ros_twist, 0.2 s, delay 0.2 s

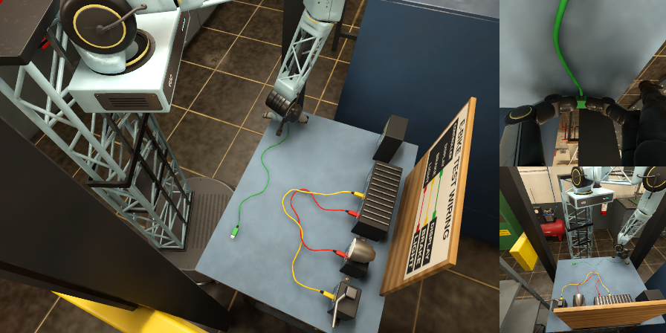R 487 262 7, 16 47 -87, -93 37 3, 11, tips 0 -21 156, 30 105 172, 0 14 159, -30 107 170. Base. Camera 409 -576 1038, -7 50 -86, 100 4 -5

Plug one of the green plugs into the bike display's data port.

twist: {linear: {x: 0.124, y: -0.063, z: 0.048}, angular: {x: 0.10, y: 0.18, z: -0.61}}
gripper: {position: 0.000}
thumb: {thumb_x: 0.000, thumb_y: -0.035, thumb_z: 0.021}
index: {index_x: 0.000, index_y: -0.018, index_z: 0.012}
middle: {middle_x: 0.000, middle_y: 0.050, middle_z: 0.036}
ring: {ring_x: 0.000, ring_y: -0.021, ring_z: 0.009}
cmd_vel: {linear: {x: 0.000, y: 0.000}, angular: {z: 0.00}}
